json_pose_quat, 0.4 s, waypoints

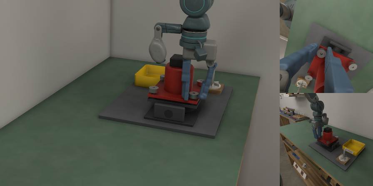R 523 151 88, 0 0 -100, 89 45 0, 25. Camera 40 1086 488, 53 -77 -36, -82 -58 4
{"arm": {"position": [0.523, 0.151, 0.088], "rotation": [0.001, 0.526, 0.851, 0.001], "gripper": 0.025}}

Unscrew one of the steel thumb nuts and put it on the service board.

{"arm": {"position": [0.511, 0.154, 0.088], "rotation": [-0.001, 0.142, 0.990, -0.002], "gripper": 0.000}}
